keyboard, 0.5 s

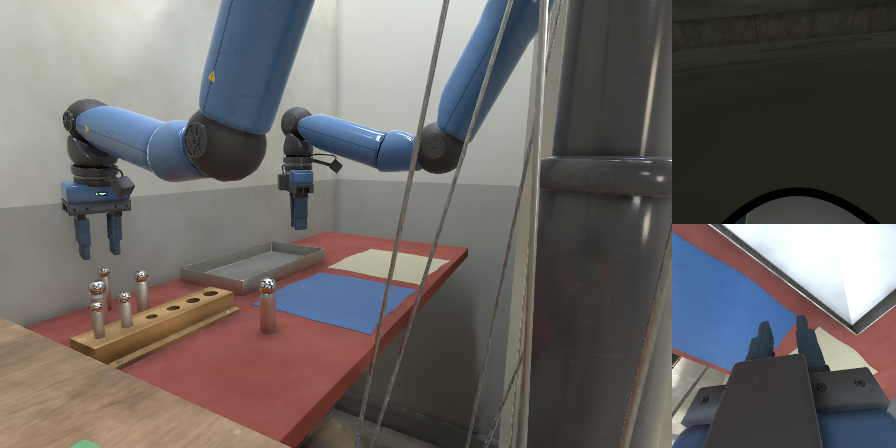R -85 150 885, 0 100 0, -29 0 96, 29. L -426 166 681, -10 99 10, 70 0 72, 37. Base. Camera 1082, 0 17 99, 100 -1 0

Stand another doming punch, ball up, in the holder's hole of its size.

L> d1 f30
